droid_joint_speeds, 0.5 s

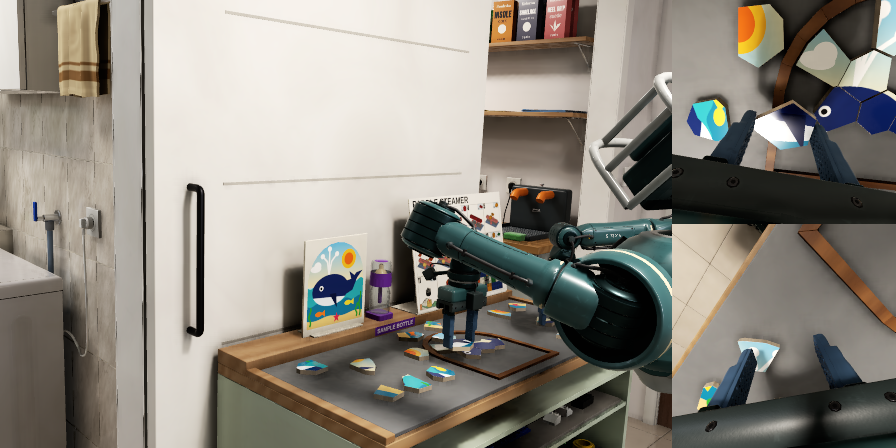R joints 110 70 -110 120 -85 85 -94, 383 -304 60, 1 0 -100, 62 79 1, 63. L joints 108 15 -110 93 -72 75 66, 448 19 62, 0 1 -100, -12 -99 -1, 60. Torso joints 299. Base. Camera -336 1215 520, 69 -71 -15, -71 -70 4

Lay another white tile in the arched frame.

[-0.03, 0.18, -0.01, -0.01, -0.05, 0.02, -0.12, 0.42, -0.08, -0.44, 0.07, -0.22, 0.00, -0.02, 0.18, 0.50, 0.000, 0.000, 0.000, 0.000]
